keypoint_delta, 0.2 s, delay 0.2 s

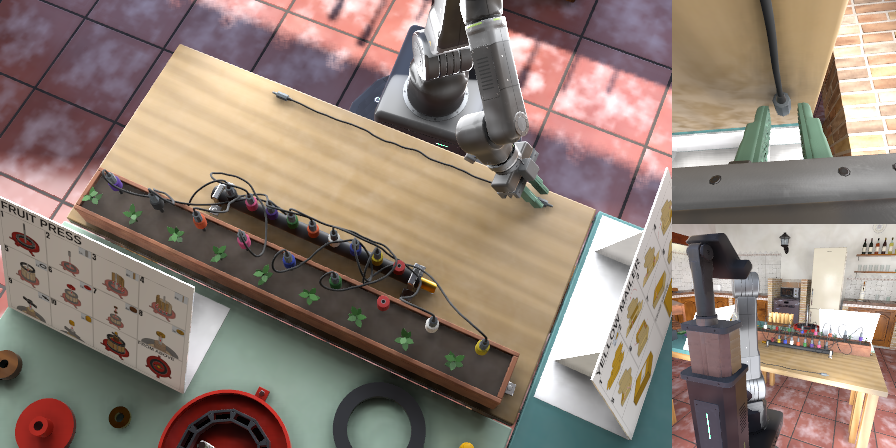R 380 1493 669, 63 71 -31, 44 0 90, 24. Base. Camera 1519, -3 92 38, 100 3 0

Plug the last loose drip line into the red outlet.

R501509499501500501501500501
